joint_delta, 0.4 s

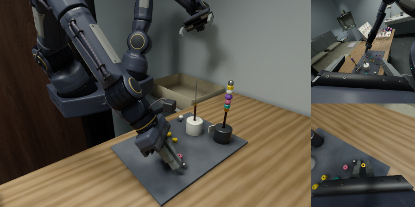R joints -11 52 -11 94 55 8 95, 612 -90 833, 49 32 -81, 55 -84 0, 13. L joints 41 -6 -7 119 56 85 28, 345 275 1125, 53 -80 -28, -82 -40 -41, 110. Torso joints 497. Base. Camera 875 -366 1189, -70 57 -44, 64 77 -2

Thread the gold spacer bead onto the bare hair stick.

R315432385564480548607496 B500500500
